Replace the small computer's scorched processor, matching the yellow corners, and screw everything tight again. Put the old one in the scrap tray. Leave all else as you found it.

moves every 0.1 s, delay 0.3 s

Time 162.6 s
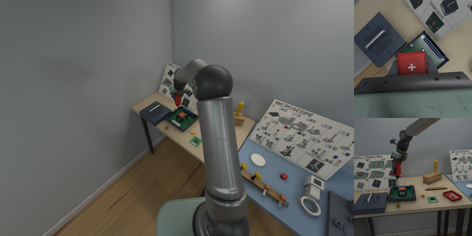C546 R500629430492590544598500518042e521541323 E495546

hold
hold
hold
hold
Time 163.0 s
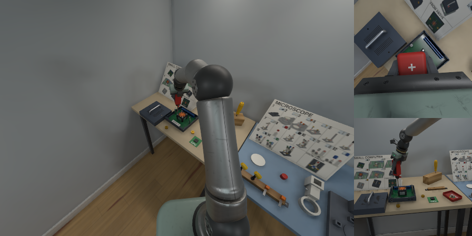C546 R500629430492590544598500518042e521541323 E495546

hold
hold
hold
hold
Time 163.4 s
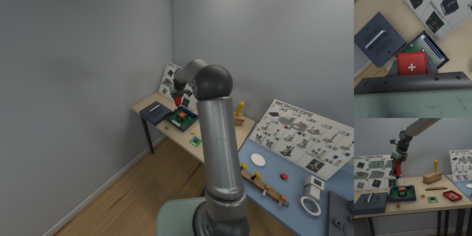C546 R500629430492590544598500518042e521541323 E495546

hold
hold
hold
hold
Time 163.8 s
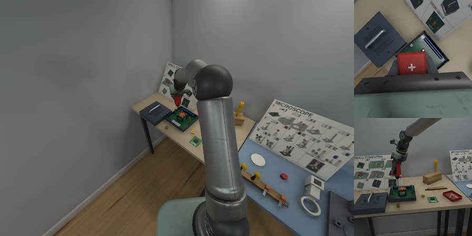C546 R500630430492590544598500519042e521541323 E495546

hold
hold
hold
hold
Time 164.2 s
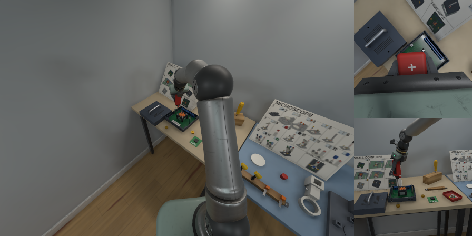C546 R500630430492590543598499520042e521541323 E495546

R501499500499501500500
R501490501499499500500
R502485503
R505482505501499500500
R510494511
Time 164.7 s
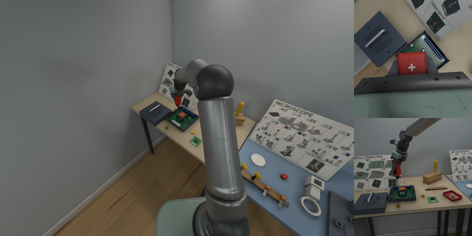C546 R500630429491590543598500520042e521541322 E495546

R517499518500499500500
R517501518
R514501515
R508507508
